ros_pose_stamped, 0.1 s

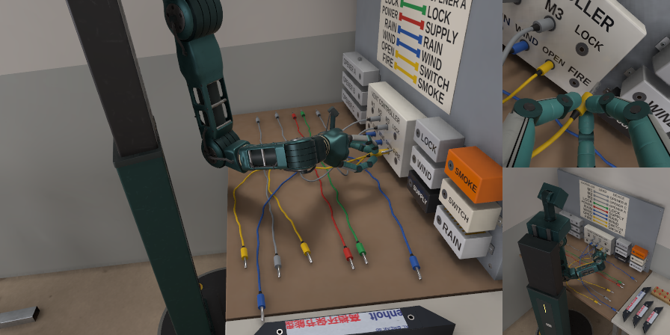R 447 -182 118, 93 -9 -35, -7 -100 5, 10, tips 0 -15 152, 7 4 150, -14 8 153. Base. Camera -55 -872 605, 21 83 -52, 94 -31 -11
pose: {position: {x: 0.4471, y: -0.1818, z: 0.1180}, orientation: {x: 0.821, y: -0.014, z: 0.570, w: 0.042}}
gripper: {position: 0.0096}
thumb: {thumb_x: 0.0000, thumb_y: -0.0153, thumb_z: 0.1522}
index: {index_x: 0.0070, index_y: 0.0040, index_z: 0.1497}
middle: {middle_x: -0.0137, middle_y: 0.0079, middle_z: 0.1526}
base: {forward: 0.0000, left: 0.0000, turn_left: 0.000}

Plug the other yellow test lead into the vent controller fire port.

pose: {position: {x: 0.4584, y: -0.1701, z: 0.0882}, orientation: {x: 0.837, y: -0.018, z: 0.546, w: -0.002}}
gripper: {position: 0.0000}
thumb: {thumb_x: 0.0000, thumb_y: -0.0125, thumb_z: 0.1513}
index: {index_x: 0.0082, index_y: 0.0046, index_z: 0.1506}
middle: {middle_x: -0.0094, middle_y: 0.0057, middle_z: 0.1513}
base: {forward: 0.0002, left: 0.0000, turn_left: 0.000}
